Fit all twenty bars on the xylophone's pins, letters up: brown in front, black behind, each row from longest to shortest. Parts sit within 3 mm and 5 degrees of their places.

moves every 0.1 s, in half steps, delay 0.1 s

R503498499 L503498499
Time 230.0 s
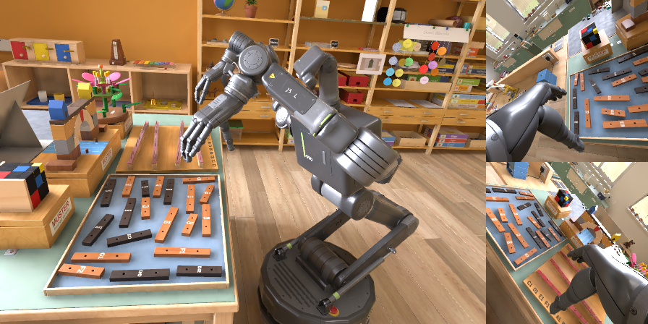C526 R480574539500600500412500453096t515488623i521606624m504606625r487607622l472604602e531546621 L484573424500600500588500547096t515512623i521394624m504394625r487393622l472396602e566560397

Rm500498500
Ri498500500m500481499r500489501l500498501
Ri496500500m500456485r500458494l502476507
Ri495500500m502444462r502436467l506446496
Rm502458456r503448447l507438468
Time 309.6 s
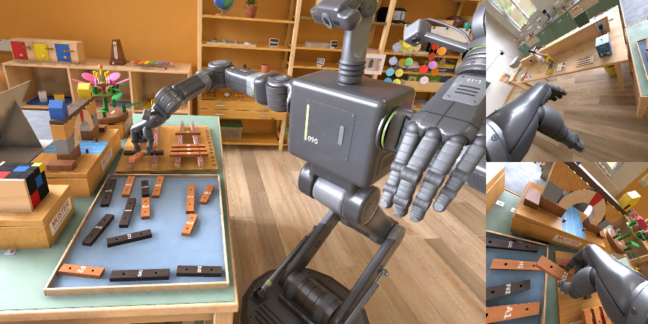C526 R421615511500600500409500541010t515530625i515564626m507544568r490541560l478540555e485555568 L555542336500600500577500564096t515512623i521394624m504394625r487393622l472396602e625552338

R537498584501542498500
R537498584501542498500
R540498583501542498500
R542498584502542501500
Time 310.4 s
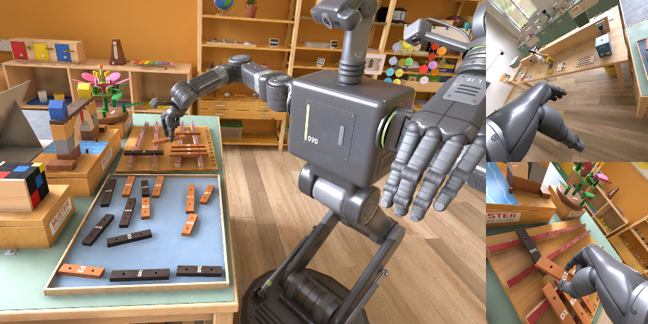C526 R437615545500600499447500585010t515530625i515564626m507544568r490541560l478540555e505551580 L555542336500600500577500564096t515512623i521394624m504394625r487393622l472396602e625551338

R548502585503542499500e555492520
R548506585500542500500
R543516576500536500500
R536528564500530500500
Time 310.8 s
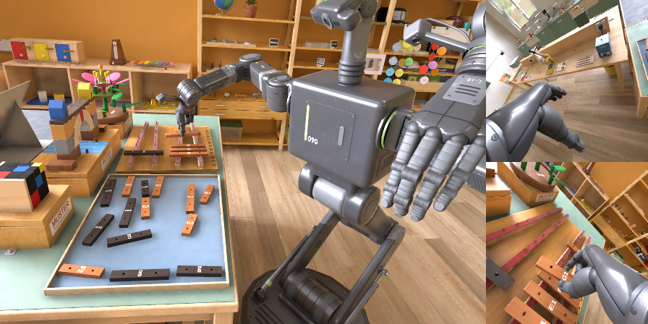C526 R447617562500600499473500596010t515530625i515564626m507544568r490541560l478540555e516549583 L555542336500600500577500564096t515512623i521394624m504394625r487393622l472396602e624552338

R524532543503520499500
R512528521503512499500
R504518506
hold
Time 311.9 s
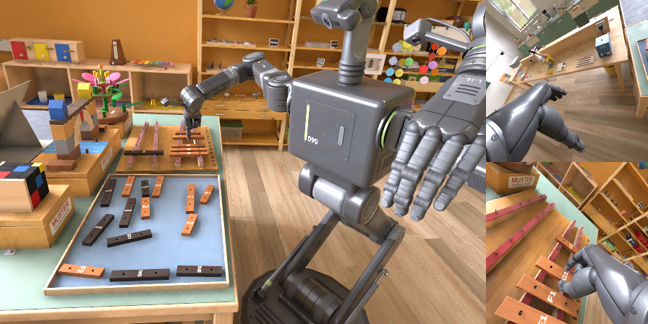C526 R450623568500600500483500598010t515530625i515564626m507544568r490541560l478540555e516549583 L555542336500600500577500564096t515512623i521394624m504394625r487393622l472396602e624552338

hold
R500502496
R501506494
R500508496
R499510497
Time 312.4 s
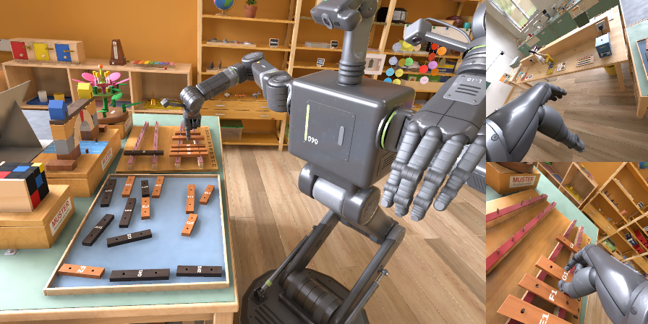C526 R450624567500600500483500598010t515530625i515564626m507544568r490541560l478540555e516549583 L555542336500600500577500564096t515512623i521394624m504394625r487393622l472396602e624552338

R498512499
R501514498
hold
hold
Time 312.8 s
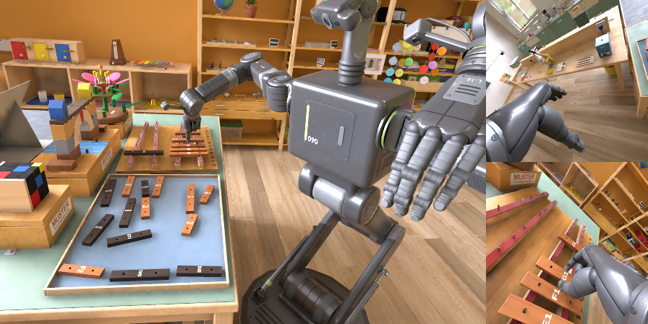C526 R450627567500600500483500598010t515530625i515564626m507544568r490541560l478540555e515549583 L555542336500600500577500564096t515512623i521394624m504394625r487393622l472396602e624552338

hold
R498506499t500505499i501495499
R498514499t500502500i500498500
Rt500499500i500501500
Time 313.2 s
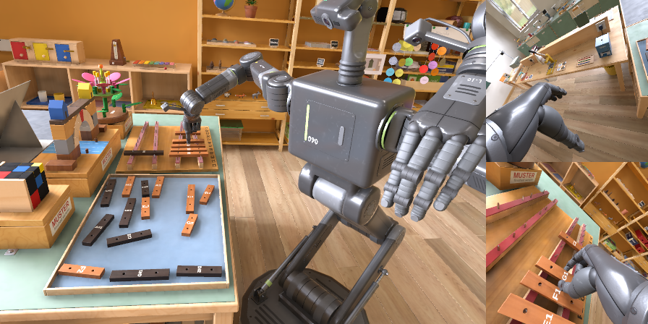C526 R450628567500600500483500598010t515529625i515565626m507544568r490541560l478540555e514549582 L555542336500600500577500564096t515512623i521394624m504394625r487393622l472396602e624552338

R501504498t500499500i500501500
Rt500498500i500502500
R501498498t500497500i500502500
R501488498t500494500i500504499m500500501r500500501l500500501e509506504
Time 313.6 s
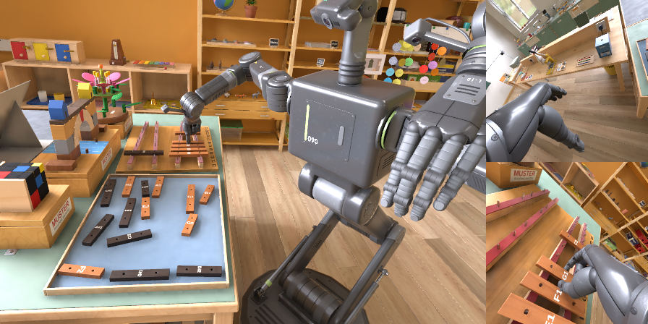C526 R450629567500600500483500598011t515529625i515568626m507544568r490541560l478540555e514549582 L555542336500600500577500564096t515512623i521394624m504394625r487393622l472396602e624552338

R498472495500498500500t500493500i500502499m500499503r500500502l500500502
R491450482500492500500m500499504
R482434465500484500500m500499504r500500502l500500502
R470440441500472500500t500501500i500499500m500500502r500500502l500500502
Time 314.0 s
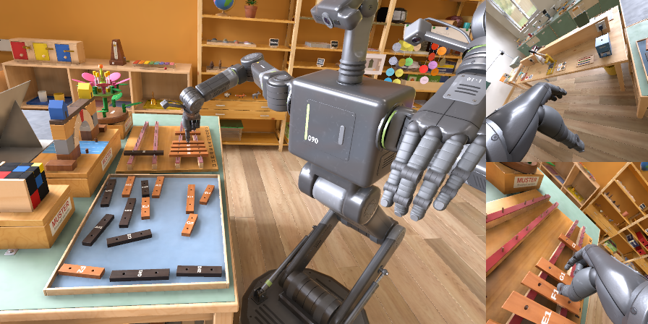C526 R448620564500600500477500597018t515523625i515570625m507543571r490541562l478540557e515549583 L555542336500600500577500564096t515512623i521394624m504394625r487393622l472396602e625551338

R459460425500462500500m500500502
R452480415500458500500m500501502r500500502
R451492412500458500500r500500502l501500501
R452498410500458500500e445516480
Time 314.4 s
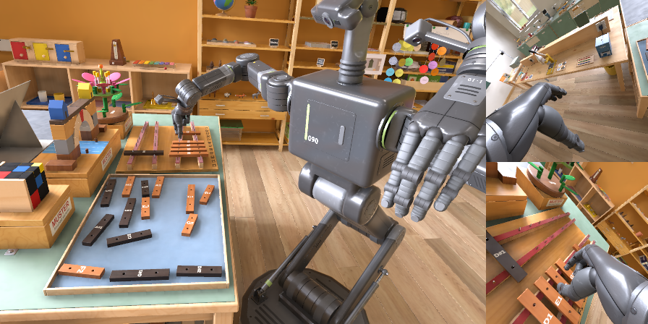C526 R439615548500600500452500588017t515524625i515569625m507543574r490541564l478540558e507550580 L555542336500600500577500564096t515512623i521394624m504394625r487393622l472396602e625551338

R455500414500458500500
R453498413498458499500r500499501l500499501
R453498413498458499500
R453498413499458502500
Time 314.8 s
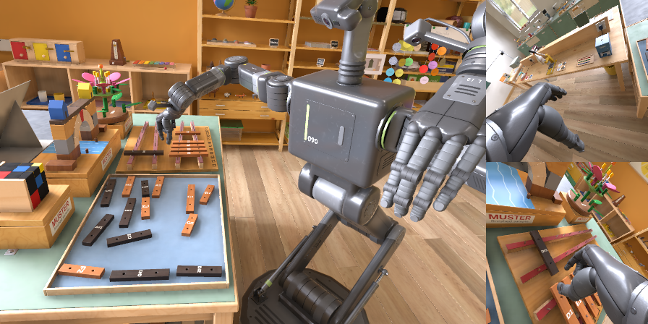C526 R430615531501600500429500570017t515524625i515569625m507543574r490540566l479539560e496553575 L555542336500600500577500564096t515512623i521394624m504394625r487393622l472396602e625552338

R453500413499456502500
R453500413500456500500
R453498413500458500500
R454498411500458500500
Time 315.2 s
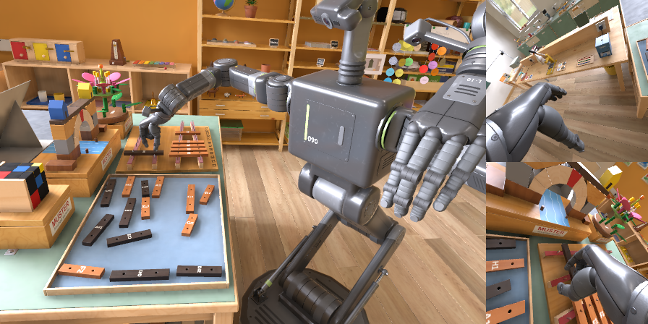C526 R421615514500600501411500546017t515524625i515569625m507543574r490540566l479539560e485555568 L555542336500600500577500564096t515512623i521394624m504394625r487393622l472396602e625552338

R455498414497458501500
R455500414497458501500
R454500416499458502500
R455502414500456500500
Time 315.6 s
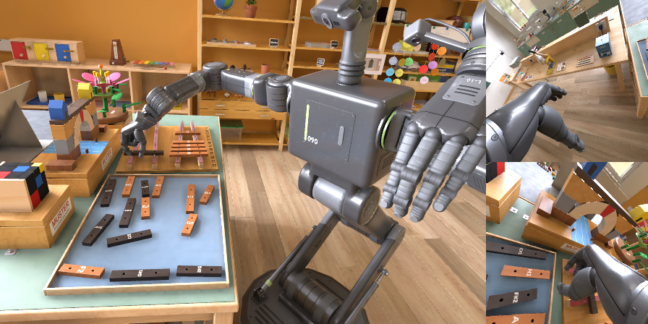C526 R411615497500600500402500519017t515524625i515569625m507543574r490540566l479539560e476558560 L555542336500600500577500564096t515512623i521394624m504394625r487393622l472396602e625552338

R455510414500456500500
R456528417499458502500e459510447
R458548420499462502500
R469558441497472501500
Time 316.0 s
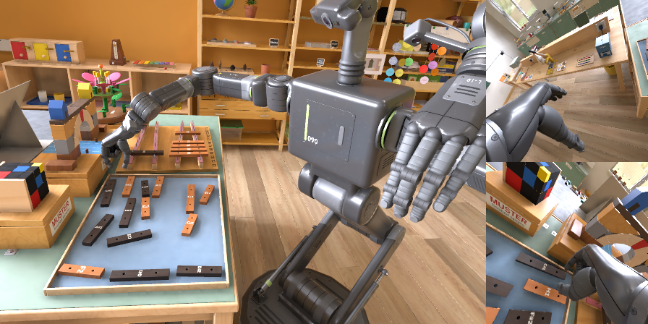C526 R402621480500600501401500489017t515524625i515569625m507543574r490540566l479539560e468560549 L555542336500600500577500564096t515512623i521394624m504394625r487393622l472396602e625551338

R482562463498482499500
R492548485499490502500
R498532495499496502500
R502514501
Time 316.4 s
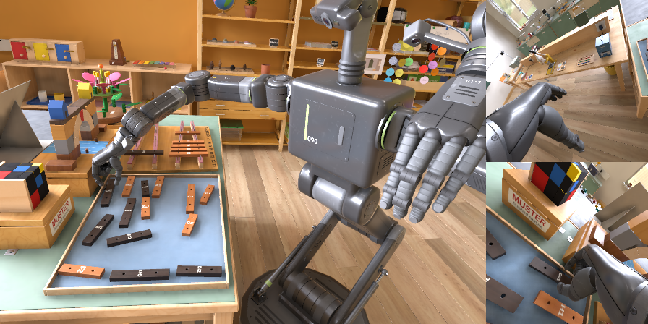C526 R399631474500600500402500480017t515524625i515569625m507543574r490540566l479539560e465564545 L555542336500600500577500564096t515512623i521394624m504394625r487393622l472396602e625552338

hold
hold
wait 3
R503496504
hold
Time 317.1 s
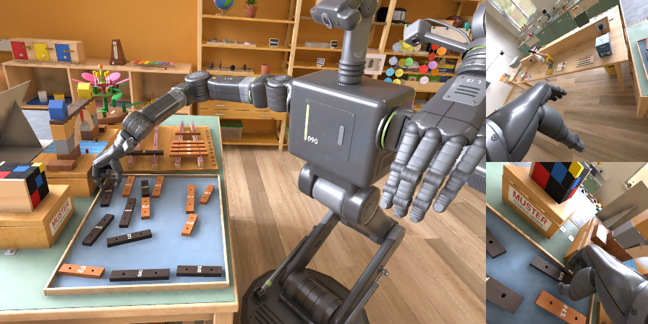C526 R399632474500600500402500480017t515524625i515569625m507543574r490540566l479539560e465564545 L555542336500600500577500564096t515512623i521394624m504394625r487393622l472396602e625551338

hold
hold
R501510503
R501524503
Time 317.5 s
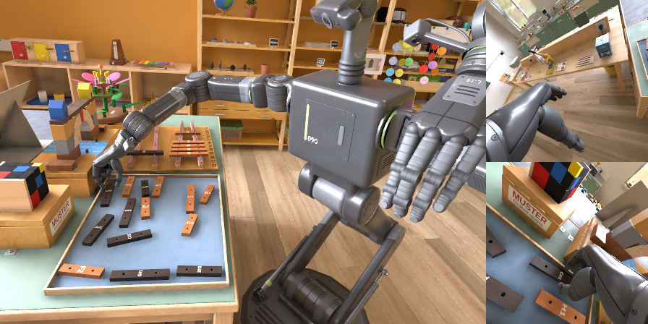C526 R400632475500600500402500480017t515524625i515569625m507543574r490540566l479539560e465564545 L555542336500600500577500564096t515512623i521394624m504394625r487393622l472396602e625551338

R502530501
R501522498
R500512500
hold
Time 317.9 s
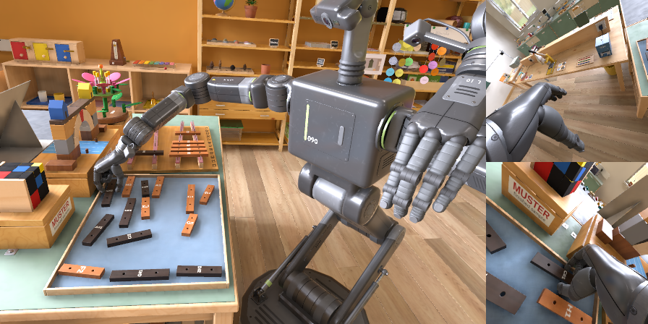C526 R399637475500600500402500480016t515524625i515567625m507543574r490540566l479539560e465566544 L555542336500600500577500564096t515512623i521394624m504394625r487393622l472396602e625551338

R502500501
Ri499502501
Ri499503501
hold
Rt500506500i500495500
Ri500494500
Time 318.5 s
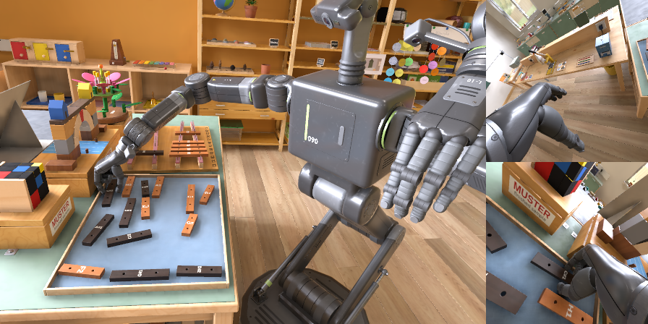C526 R400637475500600500402500480015t515525625i515567626m507544574r490540566l479539560e465566544 L555542336500600500577500564096t515512623i521394624m504394625r487393622l472396602e625551338

Rt500506500i501493500
Rt500502499i500497499
Rt500506498i501494498m500500499r500500499l500500499
Rm500500497r500500497l501500497
R502492501t501507499i501494499
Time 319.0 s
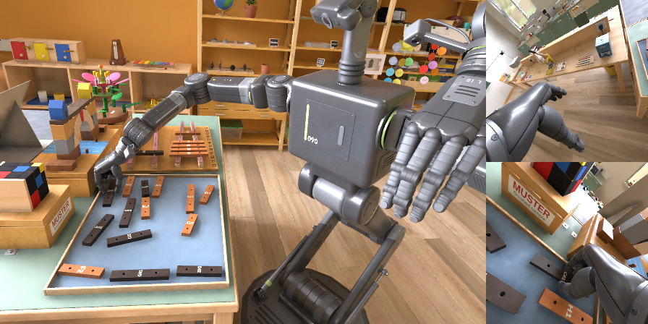C526 R400637475500600500402500480010t515528624i515563626m507544573r490540565l478539559e465566544 L555542336500600500577500564096t515512623i521394624m504394625r487393622l472396602e625551338

R502480501m500500497r500500497
R501458503500496500500m500500497r500500497l500501498
R503434508500492500500
R506420520500482500500
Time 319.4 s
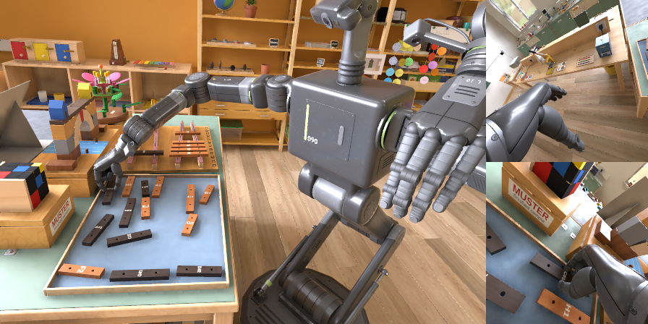C526 R399632475500600500402500479010t515529625i515564626m507544570r491540562l479540556e466564546 L555542336500600500577500564096t515512623i521394624m504394625r487393622l472396602e625551338

R510420536500472500500t500506498m500500498r499501499l500501499
R513434546500464500500
R512450548500460500500
R513470546500458500500
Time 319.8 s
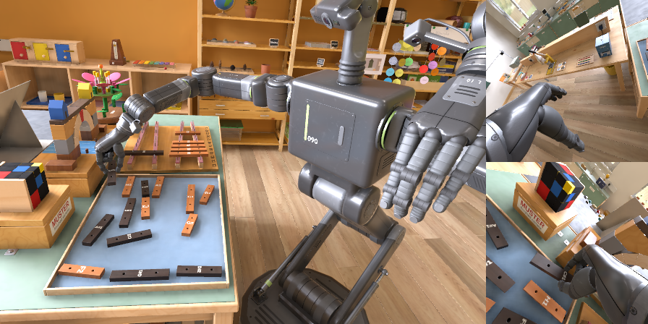C526 R401618482500600500408500460010t515529624i515564626m507544567r490541560l478541555e472559556 L555542336500600500577500564096t515512623i521394624m504394625r487393622l472396602e625551338

R511480545500458500500
R512490548500460500500
R512494548500460500500
R512498548500458500500
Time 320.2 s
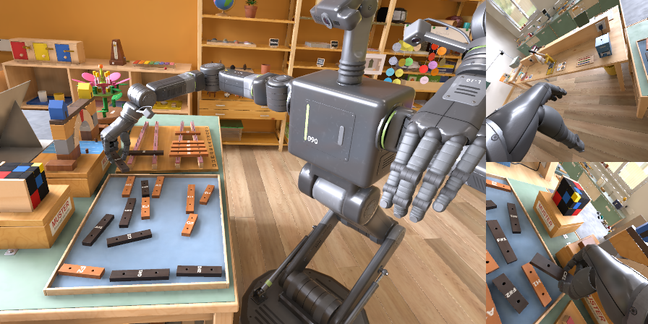C526 R404615492500600500423500436010t515529624i515564626m507544567r490541560l478541555e478557562 L555542336500600500577500564096t515512623i521394624m504394625r487393622l472396602e625552338

R513498546500458500500
R513498546500458500500
R513498546500460500500
R513496546500460500500
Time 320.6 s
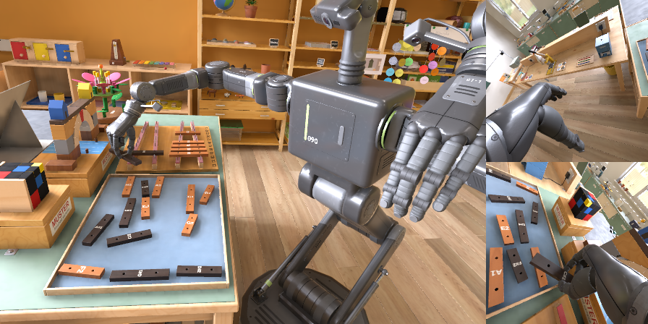C526 R406615501500600500444500417010t515529624i515564626m507544567r490541560l478541555e481556565 L555542336500600500577500564096t515512623i521394624m504394625r487393622l472396602e625551338

R513498546501458498500
R513498546500458500500
R513498546500458500500
R513498546500460500500
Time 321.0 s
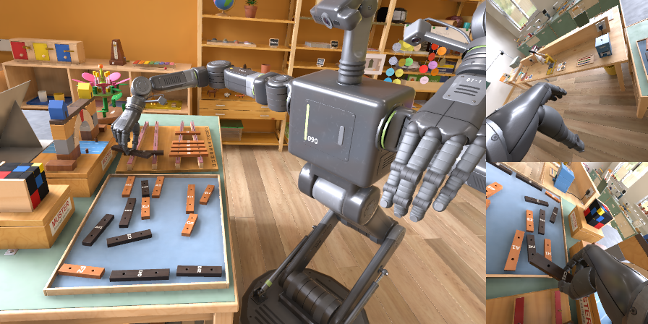C526 R408615510500600500469500405010t515529624i515564626m507544567r490541560l478541555e482556566 L555542336500600500577500564096t515512623i521394624m504394625r487393622l472396602e625551338

R513500546500460500500
R512504544500460500500
R513510546500458500500
R511518541501462498500
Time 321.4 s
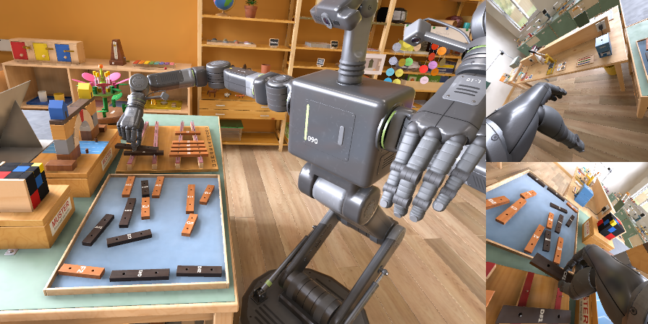C526 R411616520500600500497500400010t515529624i515564626m507544567r490541560l478541555e480556564 L555542336500600500577500564096t515512623i521394624m504394625r487393622l472396602e625551338

R510524534501470498500
R508526524502478501500
R505524513502488501500
R502516505
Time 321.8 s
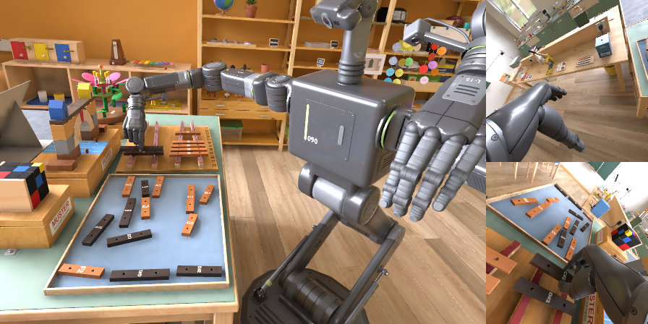C526 R412621526500600500516500401010t515529624i515564626m507544567r490541560l478541555e478558562 L555542336500600500577500564096t515512623i521394624m504394625r487393622l472396602e625551338

hold
hold
hold
hold
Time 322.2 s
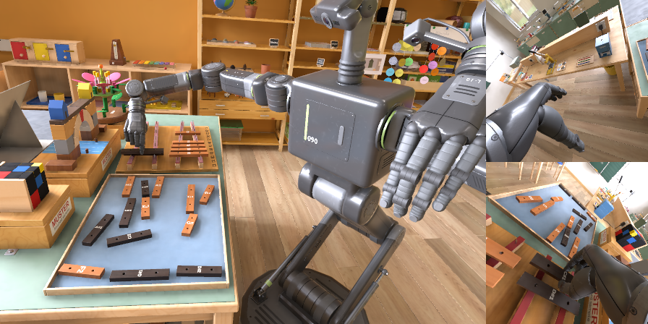C526 R412623527500600500517500401010t515529624i515564626m507544567r490541560l478541555e478558562 L555542336500600500577500564096t515512623i521394624m504394625r487393622l472396602e625551338

hold
R502498496t501505499
hold
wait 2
R501500498500498500500
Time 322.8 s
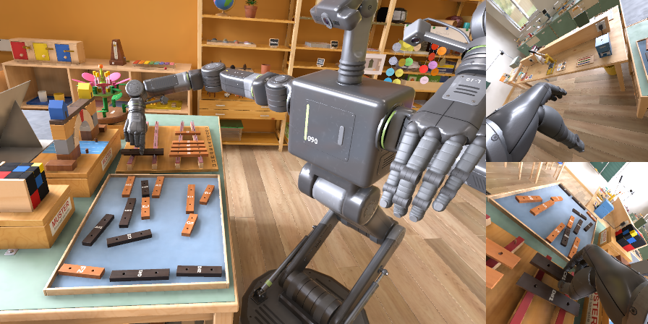C526 R412623526500600500517500401010t516529624i515564626m507544567r490541560l478541555e478558562 L555542336500600500577500564096t515512623i521394624m504394625r487393622l472396602e625551338

R500502500
R502506501500498500500
R502508501
R503512499
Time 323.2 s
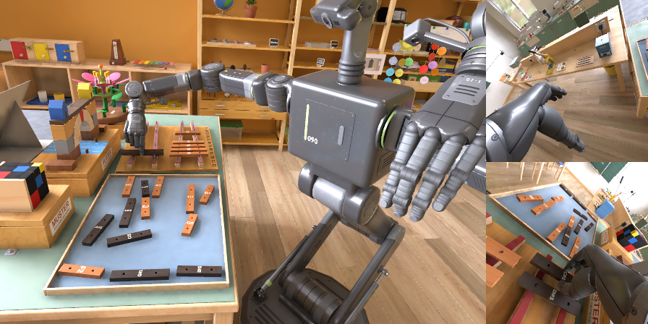C526 R412624527500600500518500402010t516529624i515564626m507544567r490541560l478541555e477558561 L555542336500600500577500564096t515512623i521394624m504394625r487393622l472396602e625551338

R501512498
hold
hold
R502498501
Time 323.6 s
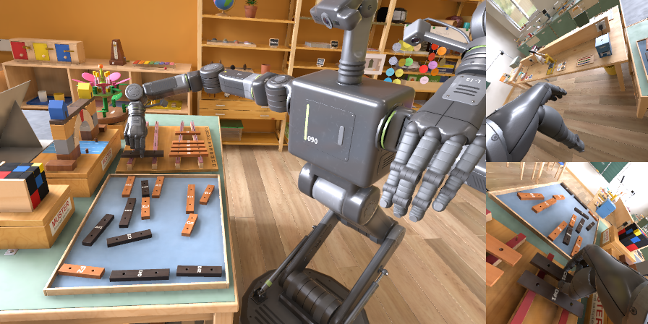C526 R412626527500600500518500402010t516529624i515564626m507544567r490541560l478541555e477559561 L555542336500600500577500564096t515512623i521394624m504394625r487393622l472396602e625551338

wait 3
R501506498t500504499i500495498
R501514498t500501500i500498500
Rt500499500i500501500
Rt500499500i500502500
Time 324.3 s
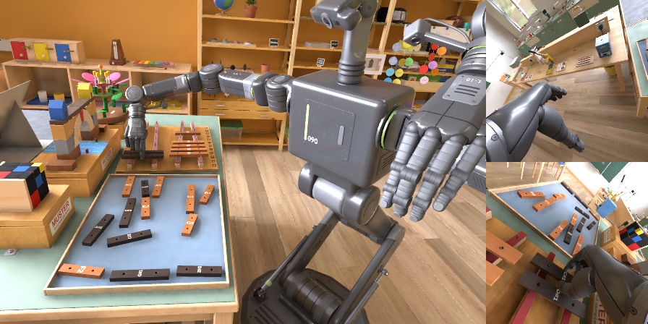C526 R412629526500600500518500402011t515528624i515564626m507544567r490541560l478541555e476559560 L555542336500600500577500564096t515512623i521394624m504394625r487393622l472396602e625551338

Rt500498500i500502500
Rt500497500i500502500
R502486501t500495500i500504500
R501472498t500494500i500503500
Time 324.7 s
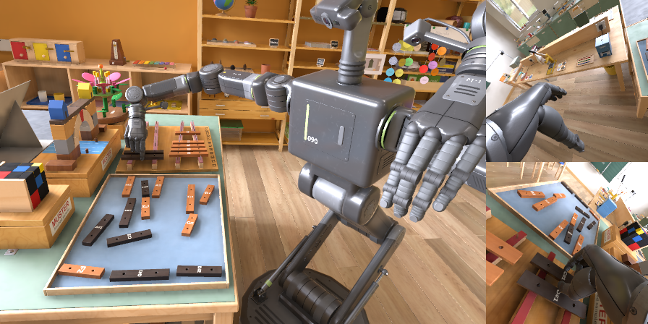C526 R412628526500600500518500402014t515527624i515567626m507544567r490541560l478541555e476559560 L555542336500600500577500564096t515512623i521394624m504394625r487393622l472396602e625551338

R498450481t500494500
R493436459t500499500i500502500m500500502r500500502l500500501
R486440427t500502500i500501499m500501503l500500502
R480458399500502500500t500503500i500500499m499501504
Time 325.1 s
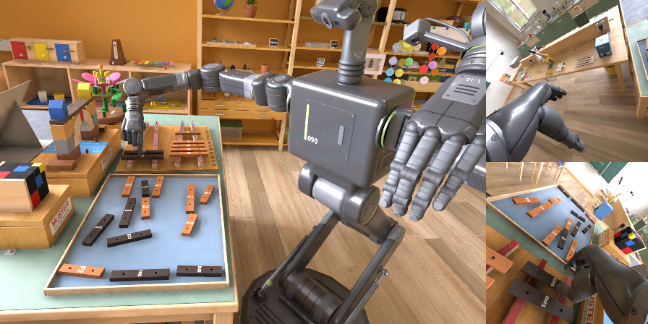C526 R410617519500600500518500402019t515523624i515570626m507544569r490541562l478541556e476558560 L555542336500600500577500564096t515512623i521394624m504394625r487393622l472396602e625551338

R477480382r500500502l500500502
R477490378500502500500i500499500m500500502r500500502
R478498379500504500500m500500502r500500502
R482498380r500500502l500499501e461506439
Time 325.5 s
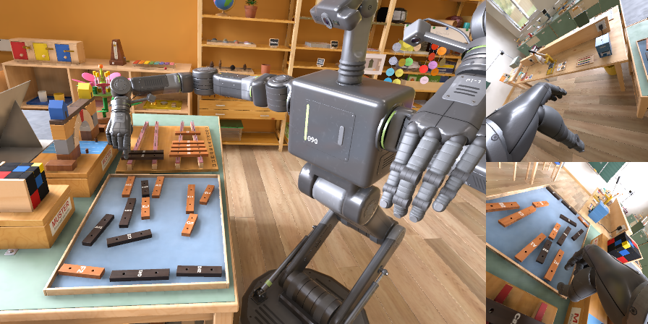C526 R406615496501600501516500401017t515525624i515569625m506544572r490541564l478541558e468561549 L555542336500600500577500564096t515512623i521394624m504394625r487393622l472396602e625551338

R485498379499504502500m500500502r500500502
R488496377499504502500
R492498378500506500500m500499501l501500501
R494498378500506500500m500499501l501500501
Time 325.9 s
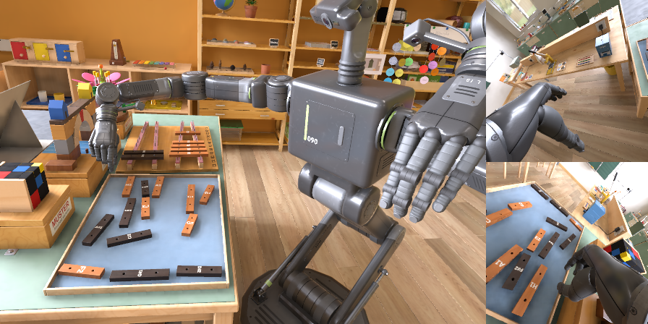C526 R403615471501600500513500401017t515524624i515569625m506544574r490541566l478540559e460562536 L555542336500600500577500564096t515512623i521394624m504394625r487393622l472396602e624552338

R498498379499506502500
R503498379499506502500l501499501
R508496377499506502500e479498419
R512496377499508502500e483494419
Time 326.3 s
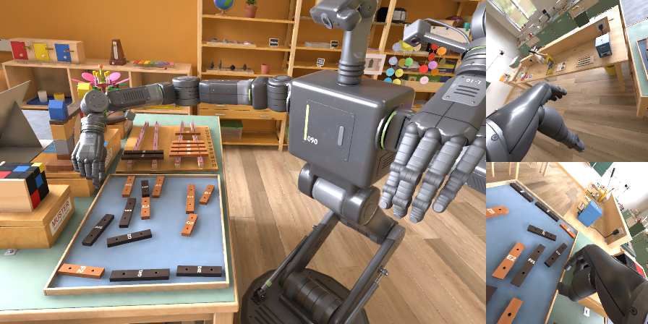C526 R403615447501600500509500400017t515524624i515569625m506543574r490541566l479539560e455563520 L555542336500600500577500564096t515512623i521394624m504394625r487393622l472396602e625552338

R516498379499508502500e488496419
R519500383500508500500e494500415
R523498382500510500500e497500414
R525496383499510502500e500498411
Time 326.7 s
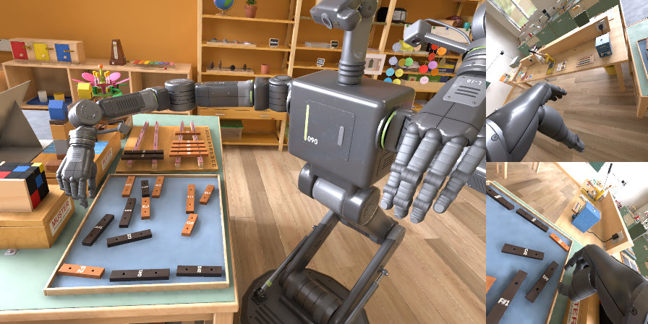C526 R406615422501600501503501400017t515524624i515569625m506543574r490541566l479539560e454563503 L555542336500600500577500564096t515512623i521394624m504394625r487393622l472396602e625551338

R529502383499510502500e507500410
R529508383499510502500e513502404
R530528390499510502500e520514403
R528548405499510502500e524524407
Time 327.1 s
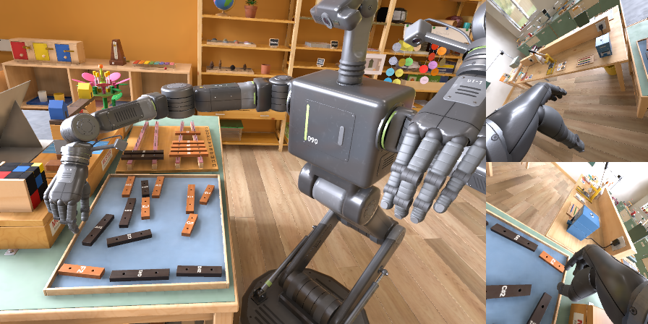C526 R411618399500600501496501400017t515524624i515569625m506543574r490541566l479539560e456563484 L555543336500600500577500564096t515512623i521394624m504394625r487393622l472396602e625552338

R522562431
R514562462500504500500
R505548485
R503532495
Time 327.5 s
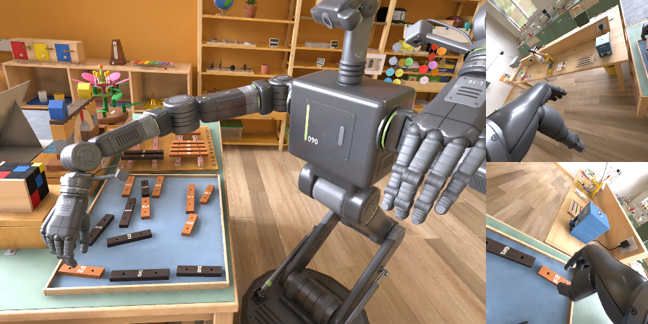C526 R415630388500600501493501400017t515524624i515569625m506543574r490541566l479539560e461570472 L555543336500600500577500564096t515512623i521394624m504394625r487393622l472396602e625551338

hold
R503504504
hold
hold
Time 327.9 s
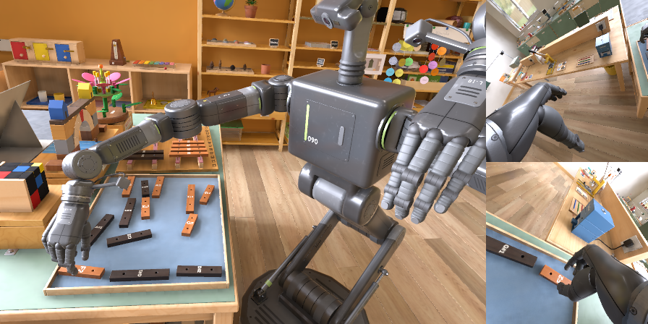C526 R414632388500600501493501400017t515524624i515569625m506543574r490541566l479539560e462571471 L555542336500600500577500564096t515512623i521394624m504394625r487393622l472396602e625551338

hold
hold
hold
R500498504
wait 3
R500510504
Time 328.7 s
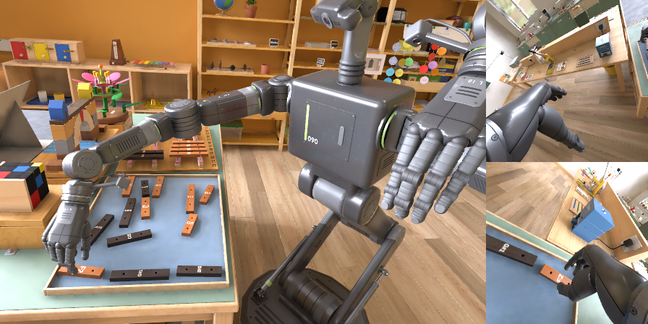C526 R414632388500600501493501400017t515524624i515569625m506543574r490541566l479539560e462571472 L555542336500600500577500564096t515512623i521394624m504394625r487393622l472396602e625551338

R500524504
R501530503
R501522503
R501510503
